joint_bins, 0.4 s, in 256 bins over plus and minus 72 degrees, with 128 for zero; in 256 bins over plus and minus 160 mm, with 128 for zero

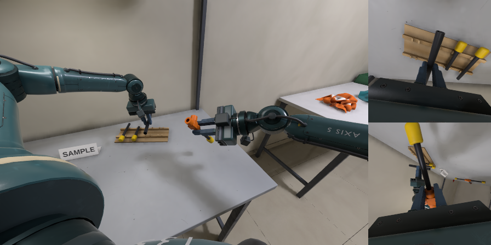R joints 96 21 -100 98 -43 22 -77, 431 149 181, -3 91 -41, -86 -23 -46, 22. L joints -47 115 35 97 98 -63 -125, 487 425 83, 22 5 -97, -50 86 -8, 14. Torso joints 355. Base. Camera 108 39 449, 73 36 -58, 44 -90 0

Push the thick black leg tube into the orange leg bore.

128 128 128 128 128 128 128 0 134 132 133 125 145 125 173 1 128 128 128 128
